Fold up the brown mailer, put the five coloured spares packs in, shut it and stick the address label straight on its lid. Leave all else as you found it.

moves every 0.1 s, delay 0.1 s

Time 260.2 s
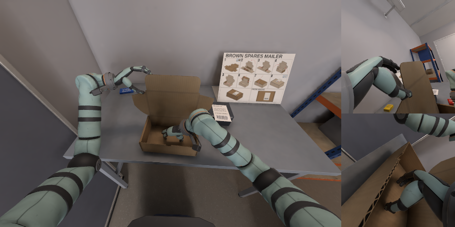C546 R503619322502598518403498523060t512503604i517576605m504576605e579606273 L477560347587548490455572447060t513497604i518424605m503425605e428600283 E502535

Rt502500501 L506502498516502497500
L502502498518503497500
Rt504500501i501500501 L500501498518503498500e500501500
R501506501i501500501 L500500497519502498500
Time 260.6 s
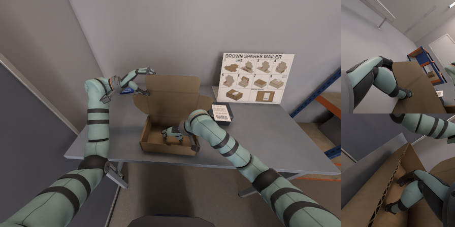C546 R502619322502598518403498524060t510503604i517575605m504576605e579606274 L481561347589546499457584467060t513497604i518424605m503425605e435602283 E502535

L500499495519502498500
Rt504501501i501501500 L500500494518502498500e497501498
Rt505501501 L500501494518502498500t497499500e494502497
Ri501501500 L499502494519502498500
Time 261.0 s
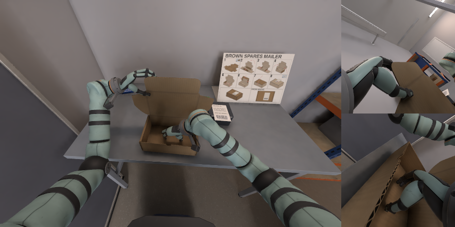C546 R502619322502598518403498523060t511503604i517575606m504576605e579606274 L481561345590542508459591493061t516498604i517424605m503425605e434603282 E502535

L500503494520502498500t494499500i501502500
Rt503502500i500499500m500499500 L501504495520502498500t492500500e499501499
Rt502507500i500496500m500497500 L500505495519502498500t491501500e495500499
Rt502511500i500492500m500496500 L500506495519503499500t490501500
